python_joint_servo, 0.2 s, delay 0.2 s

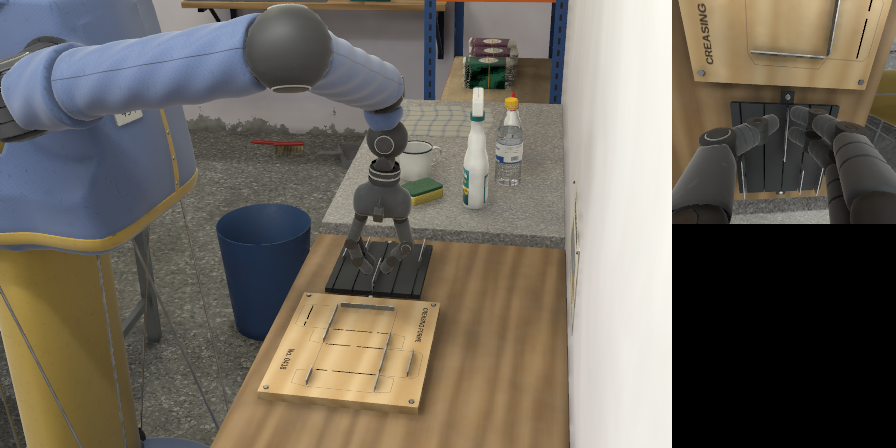R joints 106 11 -115 112 -64 12 0, 602 78 71, -9 -1 -100, -98 -16 9, 12, tips 0 -18 177, 15 17 178, -15 17 178. Torso joints 712. Base. Camera 1136 -1424 936, -34 83 -44, 93 36 -4
arm.servo_j([1.855, 0.191, -2.001, 1.959, -1.122, 0.203, 0.004])
arm.gripper.move(0.012)
arm.move_thumb(0.000, -0.018, 0.177)
arm.move_index(0.015, 0.017, 0.178)
arm.move_middle(-0.015, 0.017, 0.178)
torso.move(0.712)
base.move(0.000, 0.000, 0.000)

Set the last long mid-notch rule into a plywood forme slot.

arm.servo_j([1.825, 0.011, -1.971, 1.734, -1.135, 0.262, -0.017])
arm.gripper.move(0.013)
base.move(0.000, 0.000, 0.001)
